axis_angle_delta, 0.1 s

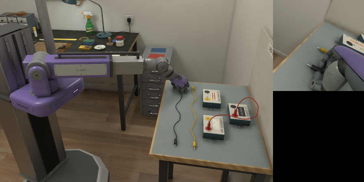R 617 485 -5, -13 28 -95, 95 32 -3, 0, tips 18 35 104, 19 60 104, 6 36 87, -9 31 78, -18 32 70. Base. Camera 1061 -757 800, -44 73 -53, 87 50 -3

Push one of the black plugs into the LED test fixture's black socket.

position: 0.0 0.1 -0.5; rotation: -0.70 0.70 0.14 0.2; thumb: 0.0 -0.1 -0.1; index: 0.0 -0.1 -0.1; middle: 0.0 0.0 0.0; ring: 0.0 0.0 -0.1; little: 0.0 0.0 0.1
base: 0.0 0.0 0.0
